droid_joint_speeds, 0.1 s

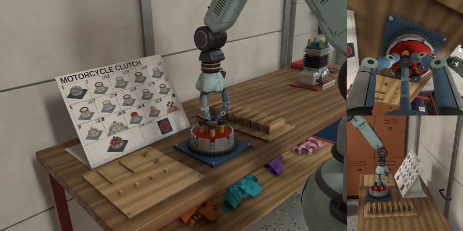R joints 2 27 112 0 36 -171, 453 -18 943, 0 0 -100, -98 21 0, 26, tips 0 -21 146, 18 11 146, -18 10 147. Torso joints 306. Base. Camera -214 694 1334, 72 -59 -37, -65 -75 -6

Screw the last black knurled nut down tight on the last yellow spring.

[0.00, 0.00, 0.00, 0.00, 0.00, 0.00, 0.83, 0.000, 0.020, 0.000, -0.015, -0.006, 0.000, 0.021, -0.010, 0.000, 0.000, 0.000, 0.000, 0.00]
